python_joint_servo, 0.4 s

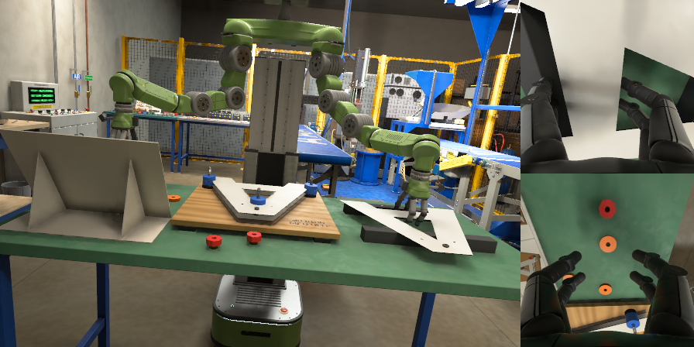R joints 47 5 61 41 128 137 -98, 415 -550 160, 0 0 -100, -100 0 0, 72, tips 18 -44 147, 18 44 147, -18 44 147, -18 -44 146. L joints 34 28 21 41 138 116 -72, 499 492 34, -11 0 -99, 99 1 -11, 91, tips 18 23 146, 18 -83 142, -18 -84 142, -18 23 146. Torso joints 832. Base. Camera 1656 -19 402, -98 -2 -21, -4 100 8
right.servo_j([0.812, 0.085, 1.073, 0.715, 2.235, 2.390, -1.714])
right.gripper.move(0.072)
right.move_thumb(0.018, -0.044, 0.147)
right.move_index(0.018, 0.044, 0.147)
right.move_middle(-0.018, 0.044, 0.147)
right.move_ring(-0.018, -0.044, 0.146)
left.servo_j([0.585, 0.487, 0.360, 0.712, 2.408, 2.023, -1.252])
left.gripper.move(0.091)
left.move_thumb(0.018, 0.023, 0.146)
left.move_index(0.018, -0.083, 0.142)
left.move_middle(-0.018, -0.084, 0.142)
left.move_ring(-0.018, 0.023, 0.146)
torso.move(0.832)
base.move(0.000, 0.000, 0.000)

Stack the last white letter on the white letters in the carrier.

right.gripper.move(0.073)
right.move_thumb(0.018, -0.045, 0.147)
left.servo_j([0.579, 0.516, 0.340, 0.692, 2.417, 2.007, -1.237])
left.gripper.move(0.090)
left.move_middle(-0.018, -0.084, 0.143)
left.move_ring(-0.018, 0.022, 0.146)
